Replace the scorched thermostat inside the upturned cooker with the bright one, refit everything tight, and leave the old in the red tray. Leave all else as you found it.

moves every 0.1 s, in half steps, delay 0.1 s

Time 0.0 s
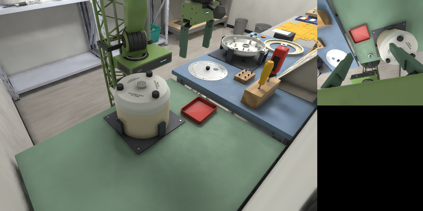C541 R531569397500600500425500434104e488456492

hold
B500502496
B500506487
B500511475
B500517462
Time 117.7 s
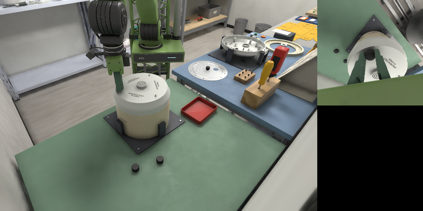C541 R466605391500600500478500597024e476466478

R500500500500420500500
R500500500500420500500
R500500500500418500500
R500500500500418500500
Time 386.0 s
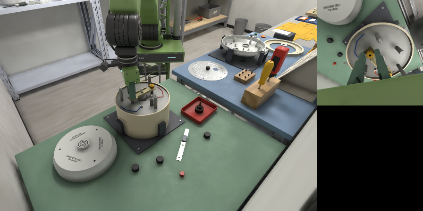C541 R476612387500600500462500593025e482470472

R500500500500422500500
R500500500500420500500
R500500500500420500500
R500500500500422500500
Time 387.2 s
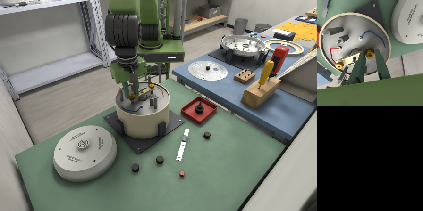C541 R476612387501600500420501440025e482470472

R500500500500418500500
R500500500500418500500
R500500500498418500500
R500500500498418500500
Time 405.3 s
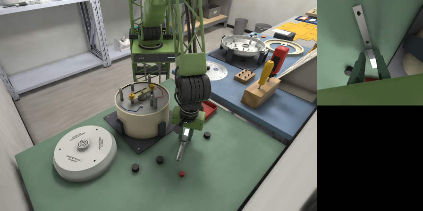C541 R527649368500600500405500532025e513499442

R500510500
hold
R500502500
hold
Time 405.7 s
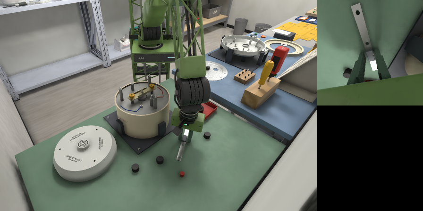C541 R527651368500600500405500532025e513500441

R500502500
hold
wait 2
R500500500500500500474
hold
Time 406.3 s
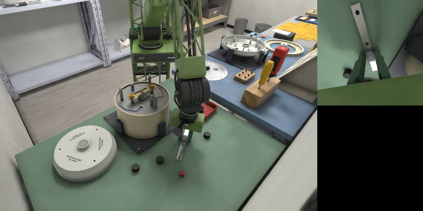C541 R527652368500600500405500532025e513500441

hold
hold
hold
hold
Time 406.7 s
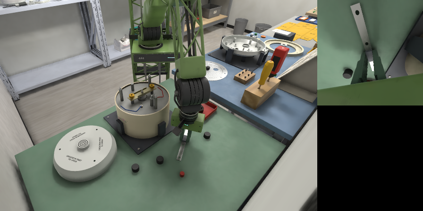C541 R527652368500600500405500532015e513500441

hold
hold
R500472500
R500440500
R500414502
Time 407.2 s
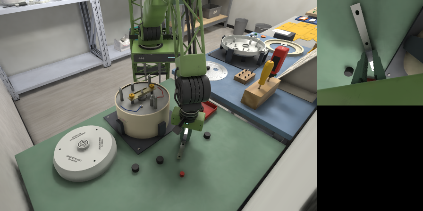C541 R527648368500600500405500532015e513499442

R500402500
R500392500
R498388500
R496390502500496500500
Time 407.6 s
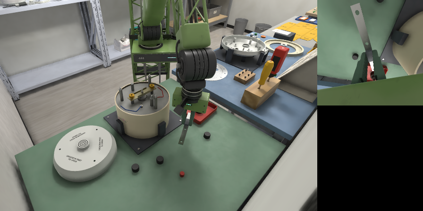C541 R527625368500600500405500532015e511488452

R489394507500492500500
R466410525500478500500
R440432542500462500500
R421460556500450500500
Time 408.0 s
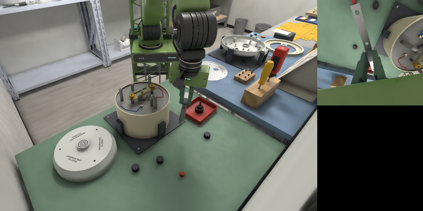C541 R521604372500600499402500520015e507477464

R413486561502444500500
R410498563502442500500
R410500565500440502500
R410498565500440502500
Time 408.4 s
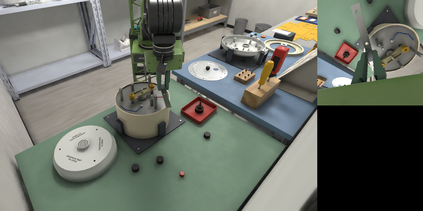C541 R502601385501600500402501478015e496468475

R412500563500444500500
R421508556502450500500
R438516544502458502500
R462526526500474502500
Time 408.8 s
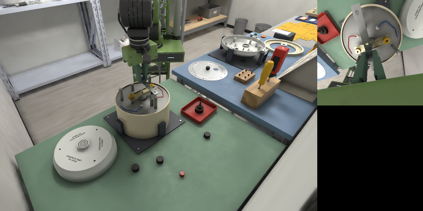C541 R484602398501600500419500441015e487462484

R481530512500488500500
R494524505
R500512500
R502504500
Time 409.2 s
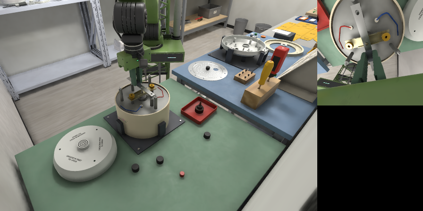C541 R480608401500600500425501434015e484463483

hold
hold
hold
hold
hold
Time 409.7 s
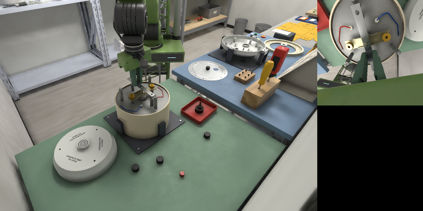C541 R480608400500600500425500434015e484463482

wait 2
R500500502
R500502502
R500504502
R500508500
R500510500
R500512500
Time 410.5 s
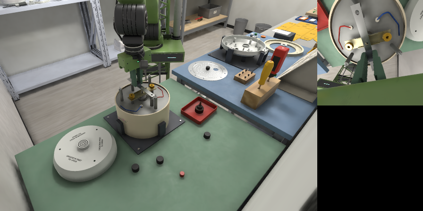C541 R480609401500600500425500434015e484463482

R500512500
R500510500
R500508500
hold
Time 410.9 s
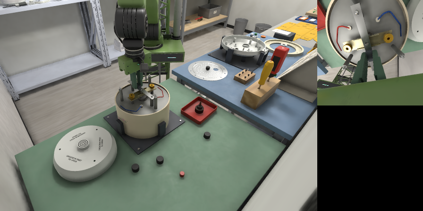C541 R480611401500600500425500434014e484464480

hold
R500502500500500500511
hold
hold
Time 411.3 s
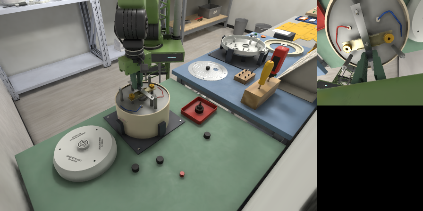C541 R480612401500600500425500434015e484464480

hold
R500498500
hold
hold
